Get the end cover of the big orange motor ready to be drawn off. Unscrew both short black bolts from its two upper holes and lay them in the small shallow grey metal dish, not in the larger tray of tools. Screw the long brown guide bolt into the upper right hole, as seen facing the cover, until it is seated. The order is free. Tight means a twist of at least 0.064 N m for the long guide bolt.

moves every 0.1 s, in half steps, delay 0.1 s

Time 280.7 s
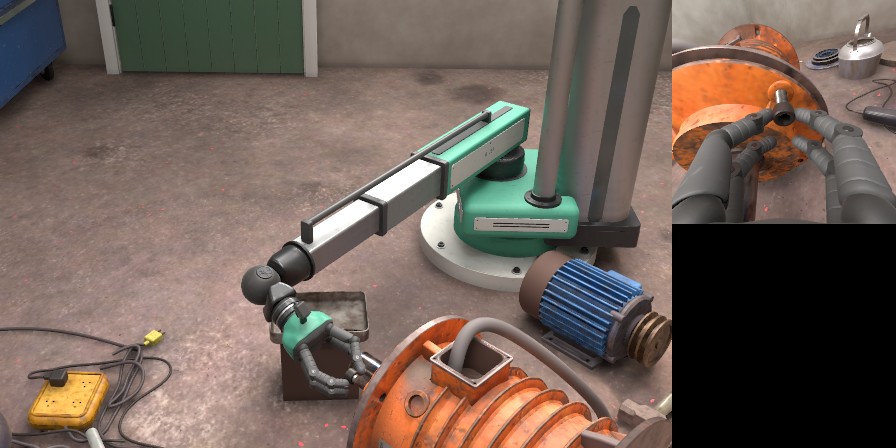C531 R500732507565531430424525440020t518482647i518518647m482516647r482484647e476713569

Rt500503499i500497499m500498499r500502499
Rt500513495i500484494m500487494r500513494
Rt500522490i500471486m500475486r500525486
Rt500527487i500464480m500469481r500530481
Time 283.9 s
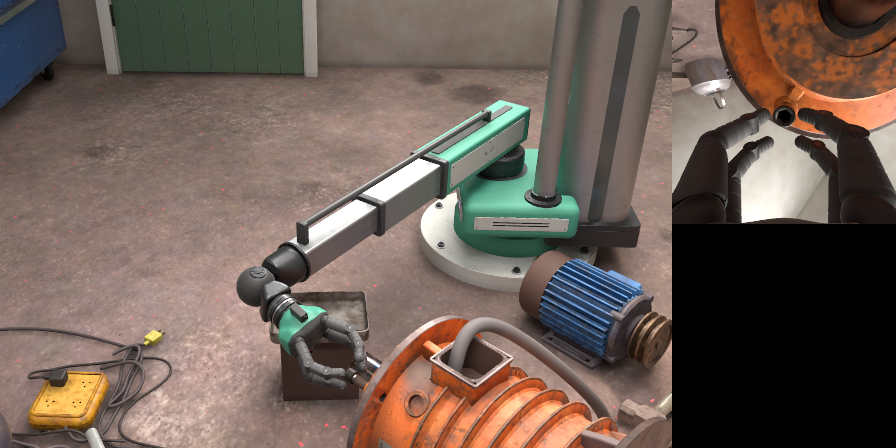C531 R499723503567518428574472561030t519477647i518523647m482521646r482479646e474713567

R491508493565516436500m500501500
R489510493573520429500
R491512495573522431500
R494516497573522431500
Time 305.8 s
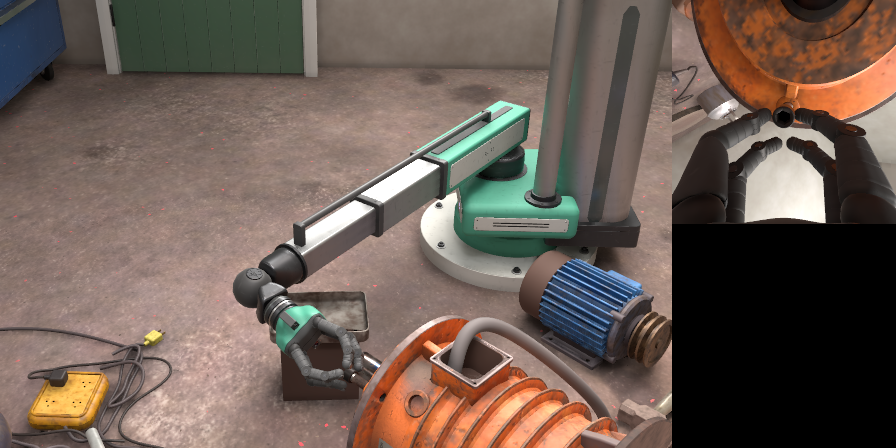C531 R498725503567519428564436543025t519479646i518520646m482510643r482490644e472713566

R492514497577524431500
R494516499577524431500i500498499
R496516502577526431500
R500516504575526431500
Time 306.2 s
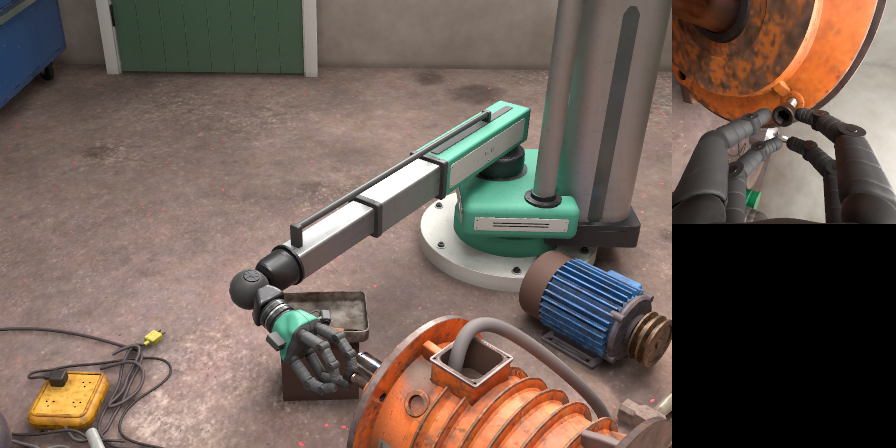C531 R496728502566524429521403487025t519479646i518520646m482510643r482490644e471713565

R503514508575528431500
R503514510575530431500i500498499
R505510511573530431500
R509508511573532429500
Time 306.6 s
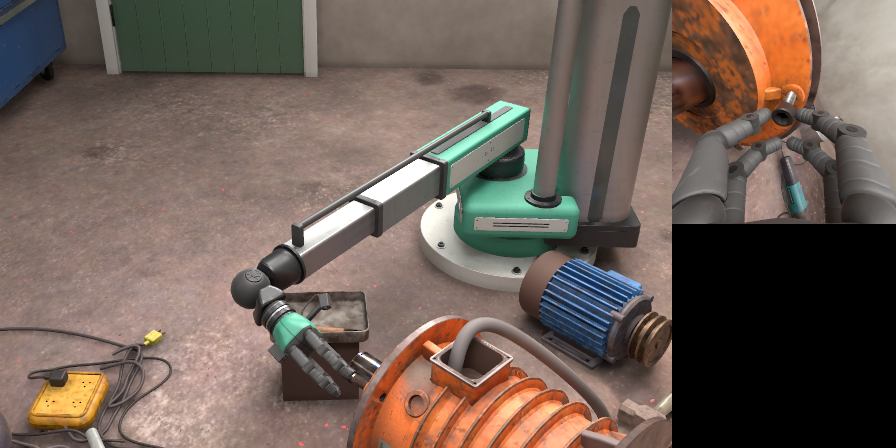C531 R496731504565529430465429438024t519479646i518519646m482510643r482490644e472713566

R511506513573532429500i500498500
R511502513570532428500
R511500511568534428500
R513496511568534426500
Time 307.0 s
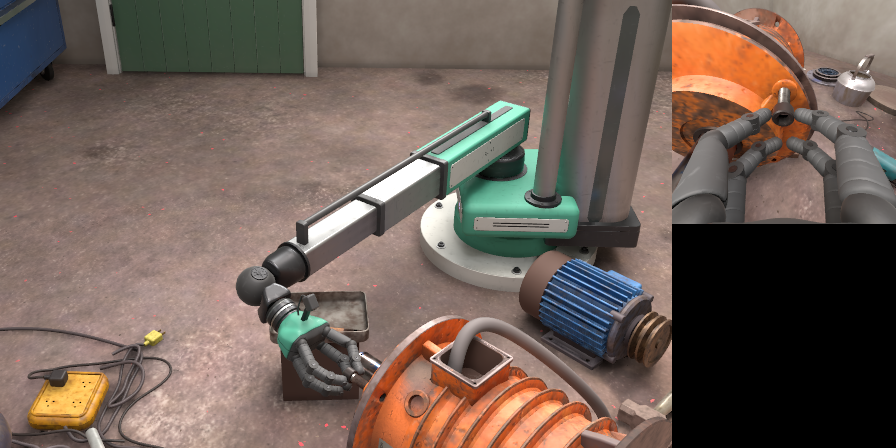C531 R498732506565531431428498431024t519479646i518519645m482510643r482490644e474713568

R513494509566532426500i500499500
R511492507566532424500i500501501
R511488505566530422500
R508486503566530422500i500501500
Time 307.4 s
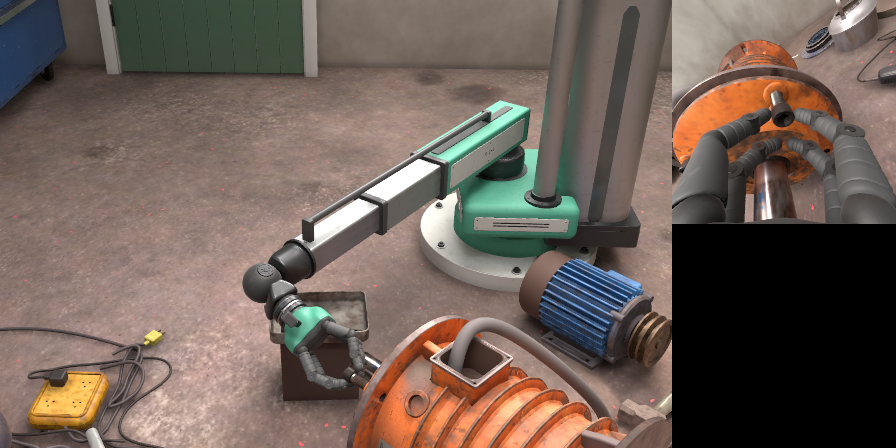C531 R501731508565529430434567467023t519479646i518518646m482510643r482490644e477713571

R508486501566528422500
R506486499566526420500
R502484498566526420500
R500486496555524433500
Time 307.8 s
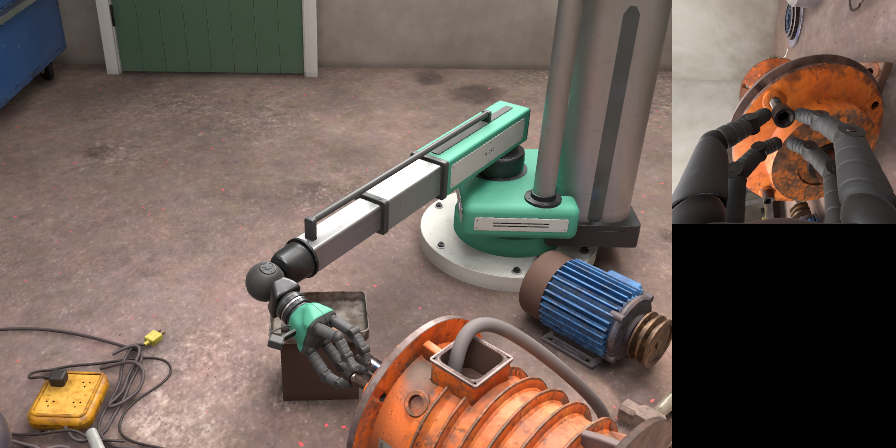C531 R503728508567524429485597519024t519479646i518519646m482510643r482490644e478713571

R501492494537524454500i500501500m500505501r500495501
R502494496524524467500i500501500
R502494498519524472500i500501500
R500496498519524472500r500498500
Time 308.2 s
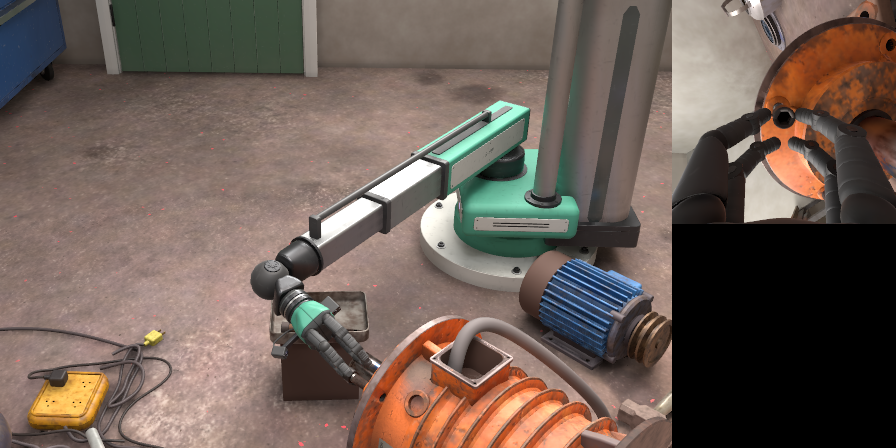C531 R503726507562521424529584546025t519479646i518520646m482513644r482487644e481713573

R500496498519522472500
R500496498514516478500m500503500r500497500
R500498500505508491500t499499500i500501500m500505501r500495501
R500500500i500501501m500506502r500494502
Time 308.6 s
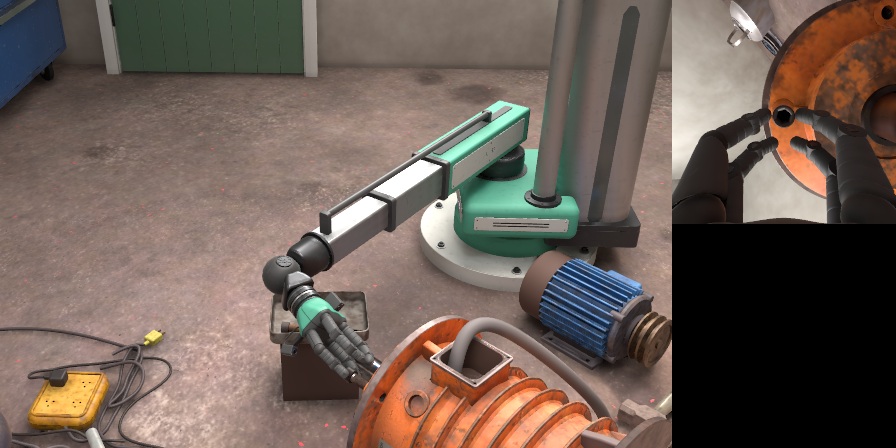C531 R503725507554519418552570550025t519479646i518520646m482515644r482485644e485713577

R500500500500500500500m500505502
Rr500497501
Ri500501500
Rm500501500
Rr500499500
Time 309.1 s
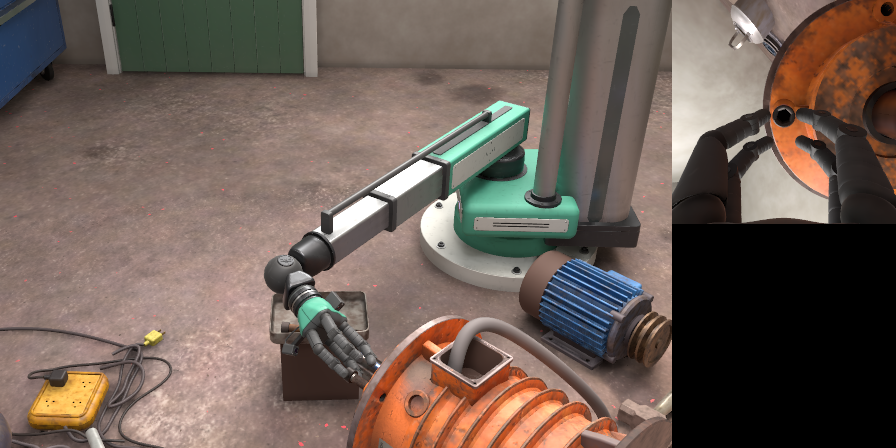C531 R503725507553519417553569550028t518478646i518522647m482522646r482478646e486713577

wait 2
Rt500504500i500495500m500496500r500504500
hold
Rt500504500i500495500m500496500r500504500
Rt500504500i500495500m500496500r500504500
Rt500499500i500500499m500496500r500504500
Rm500496500r500504500
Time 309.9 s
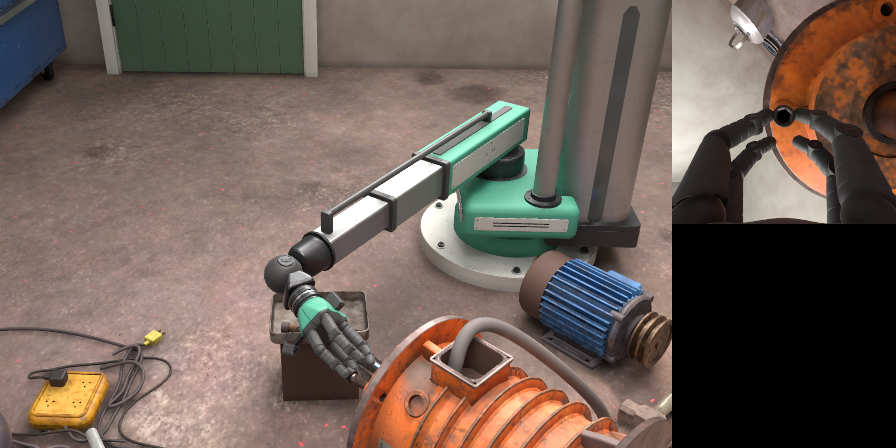C531 R503725507553519417553569550020t518482647i518518647m482517646r482483646e486713577

Ri500500499m500496500r500504500
Rm500496500r500504500
Ri500501500m500496500r500504500
Rm500495500r500504500
Rm500495500r500505500
Rm500495500
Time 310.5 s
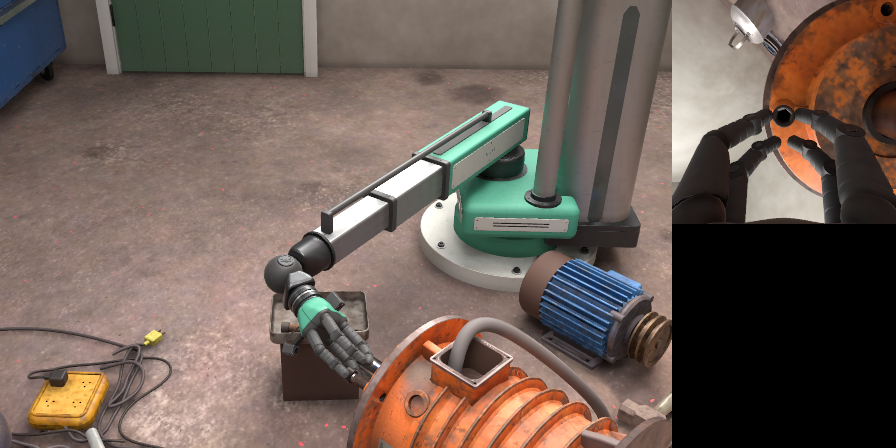C531 R503725507553519417553569550023t518481646i518520646m482511646r482489646e486713577

Rm500495500r500505500
Ri500499500m500499500r500501500
Rt500510497i500486495m500487493r500513493
Rt500503500i500497500m500497499r500503499
Rt500499501i500500501m500499500r500501500
Rt500508497i500487496m500486494r500514494
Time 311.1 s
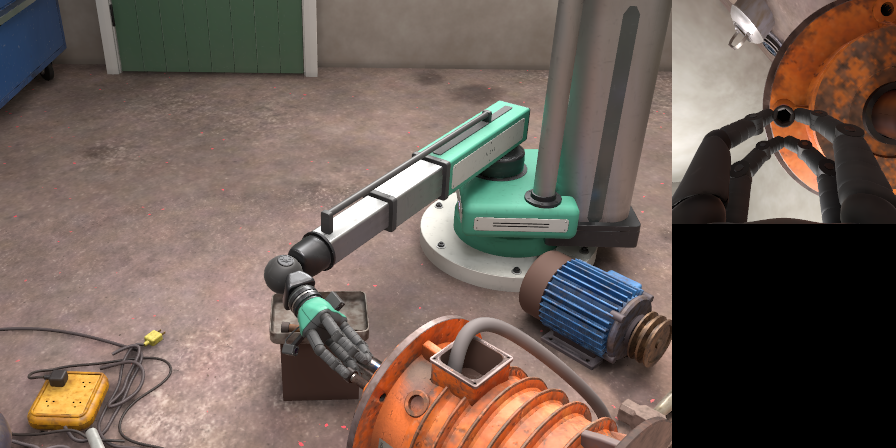C531 R503725507553519417553569550021t518482647i518519647m482506647r482493647e486713577

Rt500518492i500473487m500473484r500527484
Rt500524488i500466481m500467477r500533477
R502504502488496521500t500522489i500468482r500532478
R505510506466486560500t500523489i500467483m500467478r500533478
R505512506460478573500
R500510504468476554500i500467482
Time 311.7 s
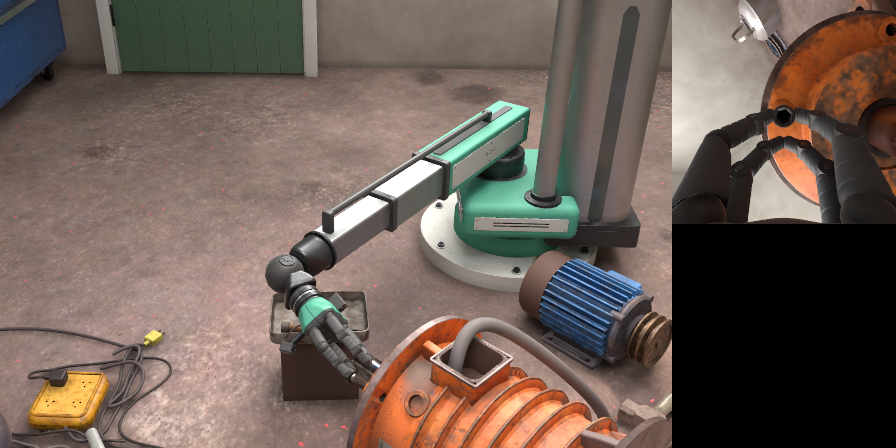C531 R503725507553520417535583543016t519484645i518516646m482504646r482495646e486713578

R498508502478476539500
R496508500481474532500
R496508500481474530500
R494508503479476530500
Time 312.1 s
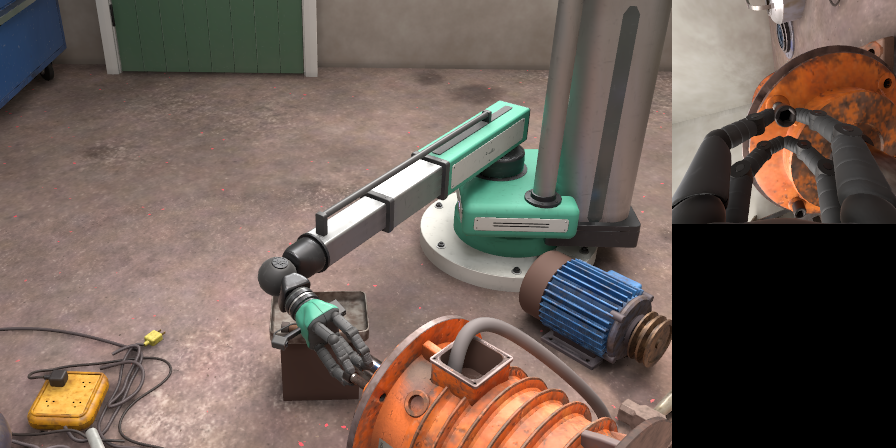C531 R503727508560523423498596527017t519485645i518518647m482504646r482495646e482713575

R494512503469474544500t499521490i500465480
R492516501451472564500
R490518499438470577500
R488518497433470584500
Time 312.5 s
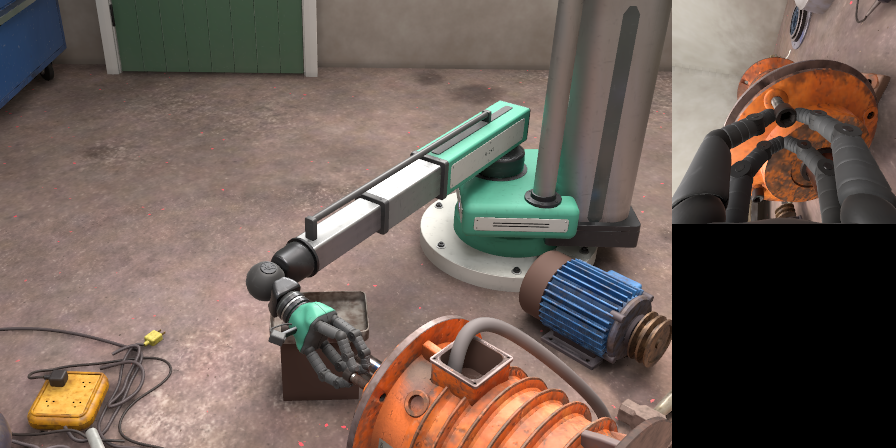C531 R503729509566526430462592498017t519485645i518518647m482504646r482495646e478713571

R485514494431470582500
R483512492430468580500
R483508490430466580500
R485504488428466578500
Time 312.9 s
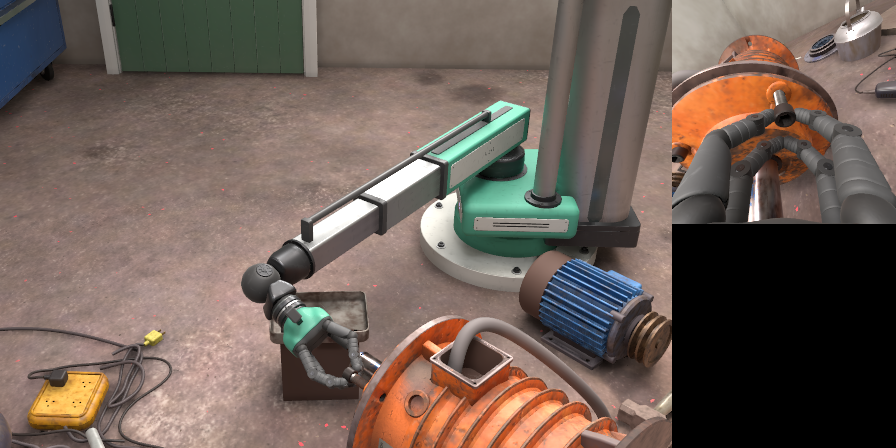C531 R500732508565530431425540447016t518484645i518517646m482504646r482495646e476713570

R485500488426466577500
R487498487426466577500i501468482
R490494487424466575500
R493492489424466575500i501470484
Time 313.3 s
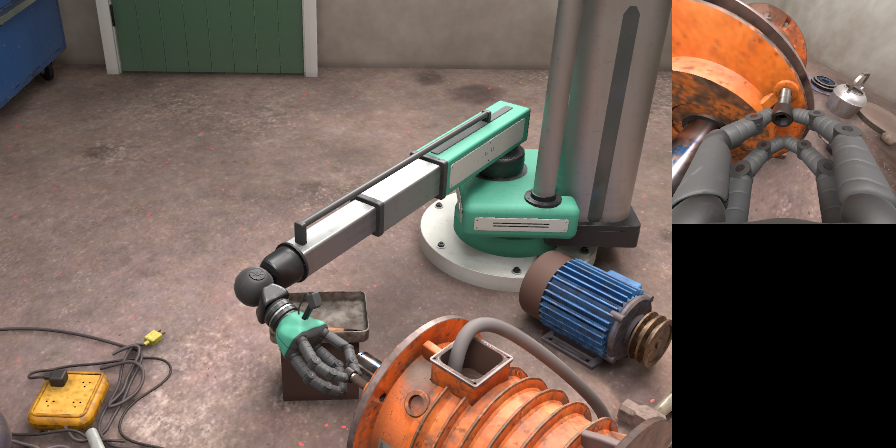C531 R497732505565531430442462429016t519483646i518515644m482504646r482495646e473713567

R495490491422468575500
R497490492422468575500i501471486
R499492494433470564500
R502496496453476544500
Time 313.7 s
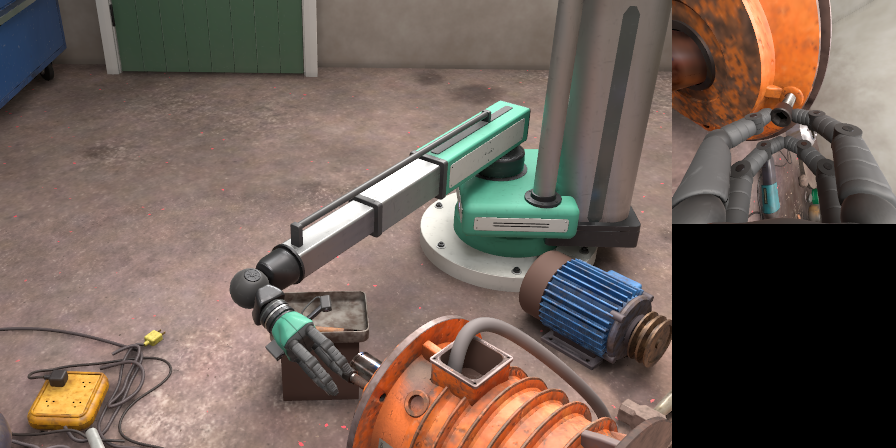C531 R496729503566526429494408461016t519482647i518514644m482504646r482495646e471713565

R502498496467478530500t499525487i501471486
R502500496473478525500
R502500496472478523500
R502498496472480523500
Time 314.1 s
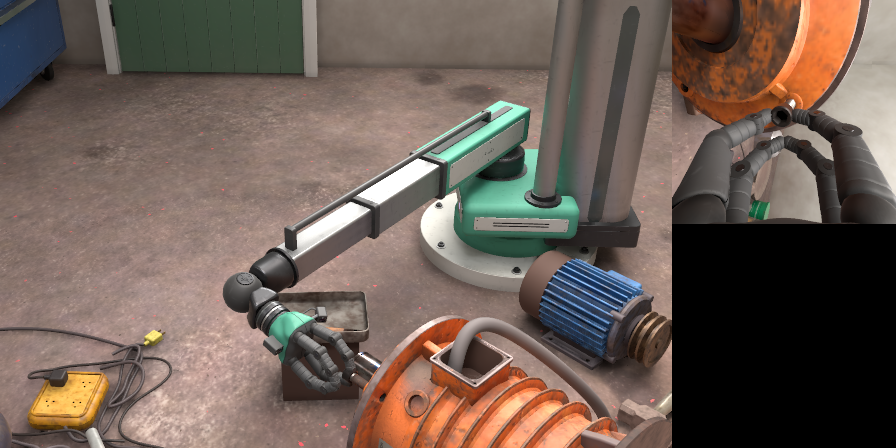C531 R496727502571523434523403491016t518482647i518514644m482504646r482495646e468713562

R502498496467478526500
R504496496459474529500
R504496498455476531500
R504496500453482531500i501470485
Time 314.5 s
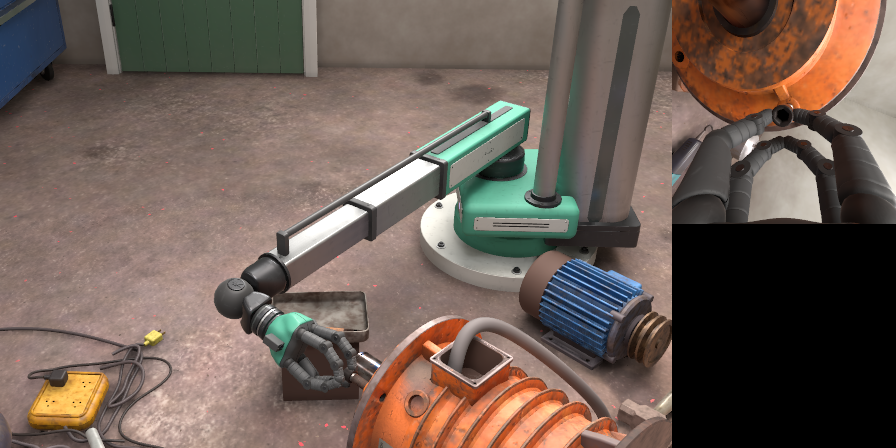C531 R497726502578521441540411521016t518484646i518515645m482504646r482495646e465713558

R504496502453490531500t500523489i501469484
R505494506453500531500t500522489i501468483
R507494507453506533500t500521490i501467482
R509496507454506535500i501467482
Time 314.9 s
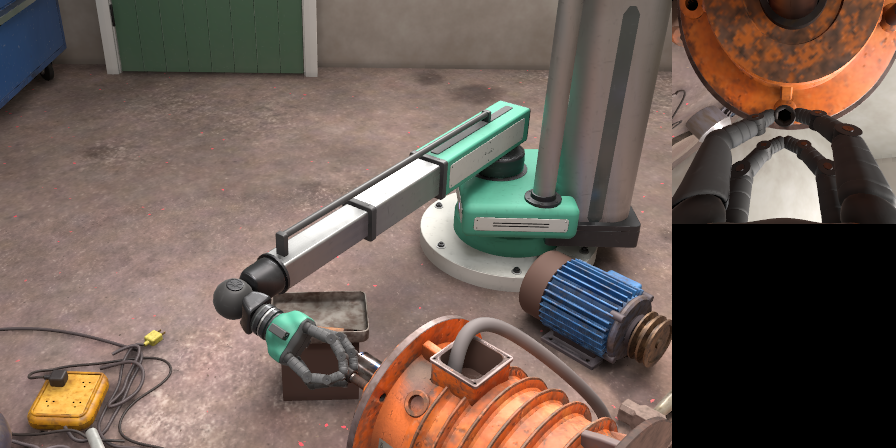C531 R497725503578519440556436552015t518485645i518517646m482504646r482495646e465713559

R509496507456504537500i501467482
R509496507458502537500
R507498505467500530500
R504500502485500514500
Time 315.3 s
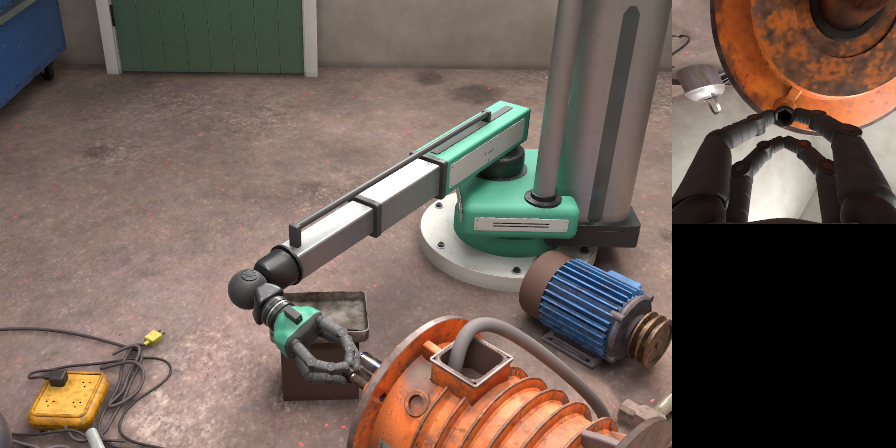C531 R499724504570517431571474566015t518485645i518517646m482504646r482495646e471713566

hold
hold
R500500500
R498500502
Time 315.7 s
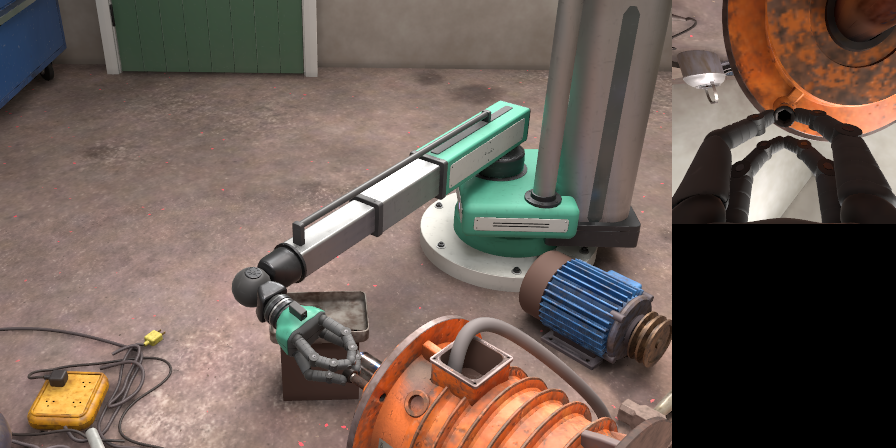C531 R499724505569517430572483567015t518485645i518517646m482504646r482495646e472713567

R498500502500500500500
R498500502
R498500502
hold
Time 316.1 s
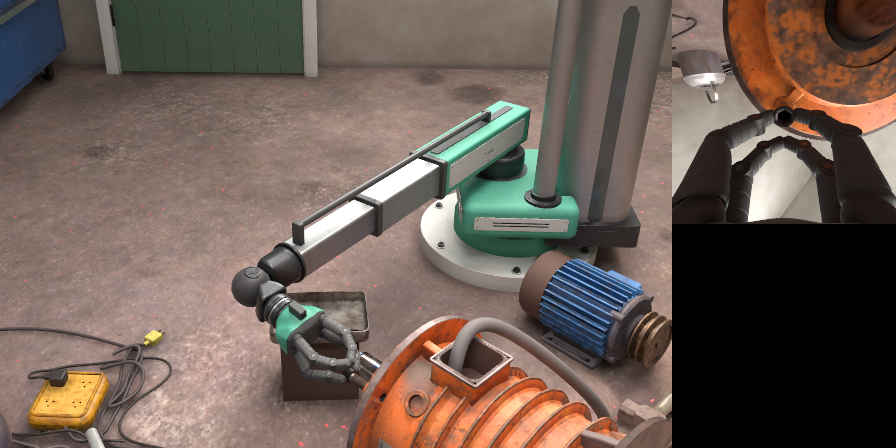C531 R499723505569517430572483567015t518485645i518517646m482504646r482495646e472713567

hold
hold
R496500502
R495500507
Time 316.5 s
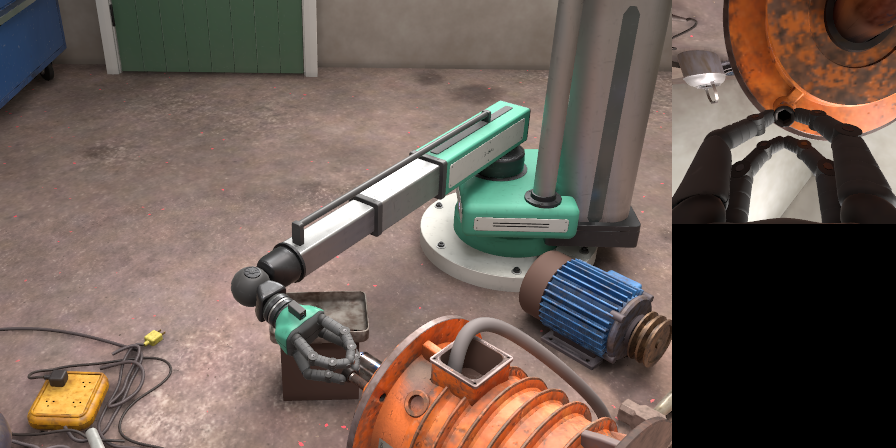C531 R498724505569517430572483567015t518485645i518517646m482504646r482495646e472713567

R493500507
R493500507
R493498507
R493498507
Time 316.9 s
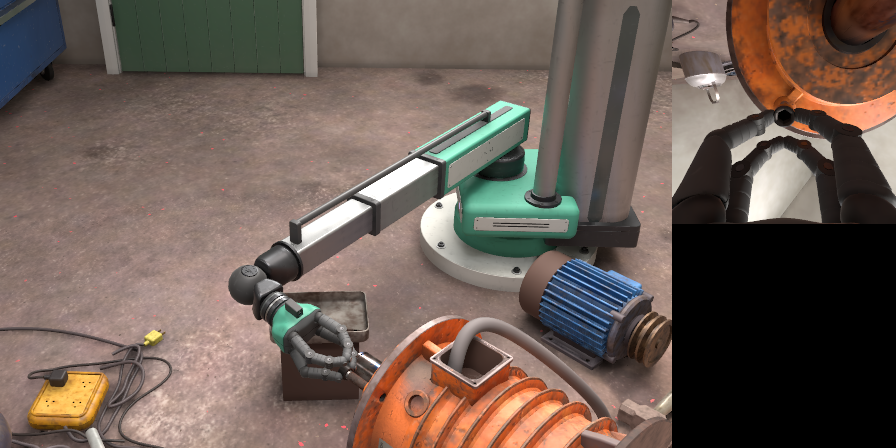C531 R497724507569517430572483567015t518485645i518517646m482504646r482495646e471713569

R491500511
R488500515502502500500
R482500518502504500500
R480500520500504500500
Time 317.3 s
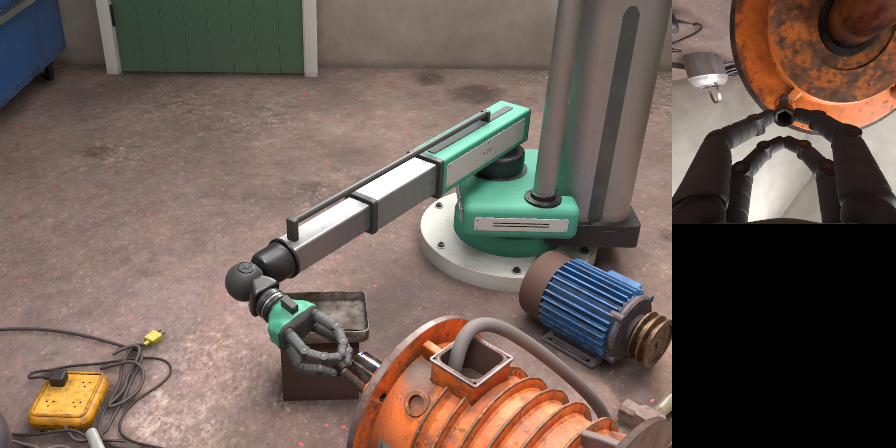C531 R494724509569517429573483566015t518485645i518517646m482504646r482495646e469713571

R484498518
R489498511500502500500
R494500505
R498500502
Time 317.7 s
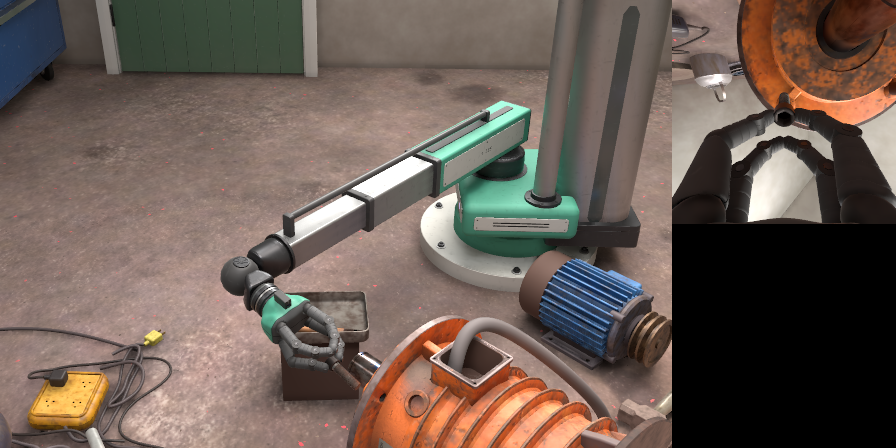C531 R491724513567517428574483565015t518485645i518517646m482504646r482495646e467713575

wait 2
R500498500
R500490500e500490500
R500474500e500474500
R500458500i500466481e500462500
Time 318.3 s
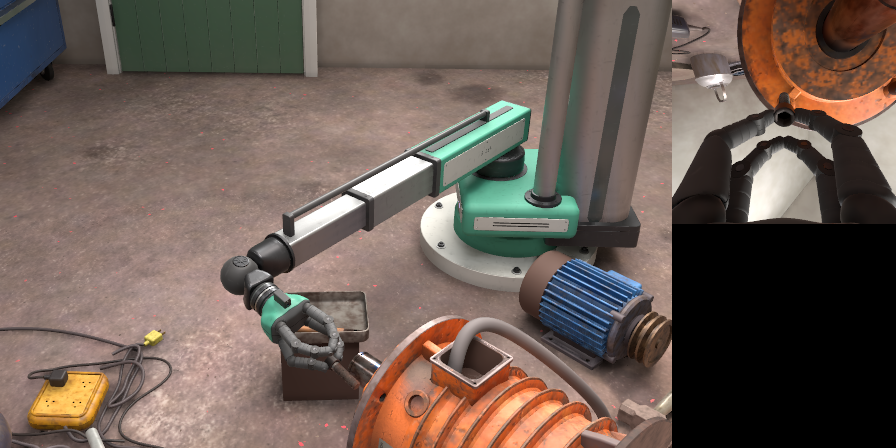C531 R491723513567517428574483565015t518485645i518517646m482504646r482495646e467712575

R500448500e500456500
R500442500e498456502
R500446500e498456502
R500450500e500458500
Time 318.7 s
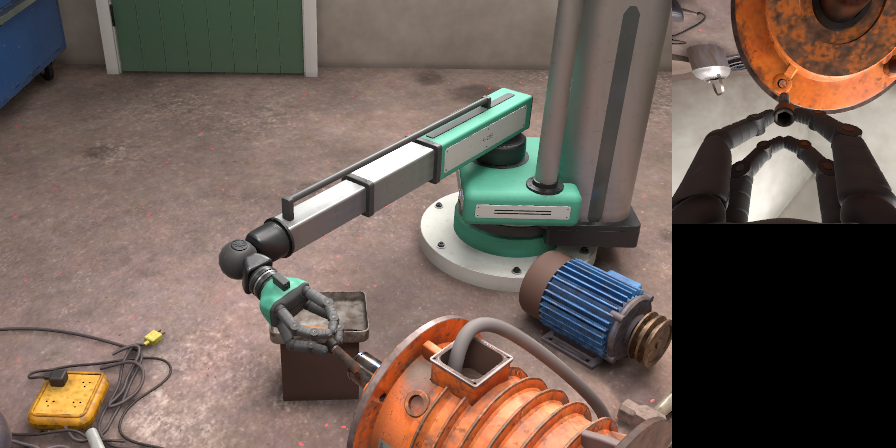C531 R491713513567516428574483565015t518485645i518516646m482504646r482495646e467703576

R500456500e500458500
R500466500e500460500
hold
hold
